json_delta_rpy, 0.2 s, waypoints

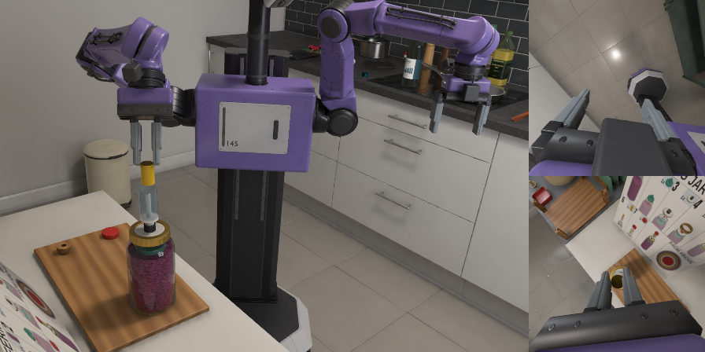R 643 -191 328, 49 8 -87, 15 -99 0, 23. L 344 476 314, 0 0 -100, 0 -100 0, 94. Base. Camera 1463 -9 687, -91 3 -42, 1 100 6

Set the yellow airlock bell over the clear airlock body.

{"right": {"position": {"x": 4.1, "y": 0.6, "z": -9.7}, "rotation": {"roll": 0.0, "pitch": -0.3, "yaw": 0.0}, "grip": 0.13}, "left": {"position": {"x": -0.6, "y": -0.5, "z": 0.5}}}
